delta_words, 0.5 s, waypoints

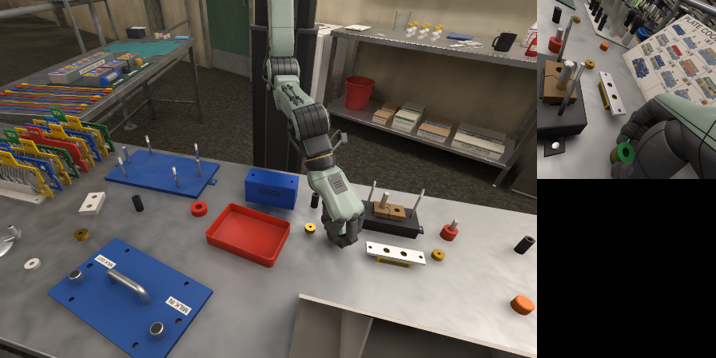R 168 488 426, -1 100 -1, 51 0 -86, 23, tips 20 32 149, 31 75 150, 8 74 150, -13 51 70. Camera 518, 1 62 79, 100 -2 0

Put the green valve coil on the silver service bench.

R down 8 tipaway 0 close 15t500506499i499497499m500498500r500500499
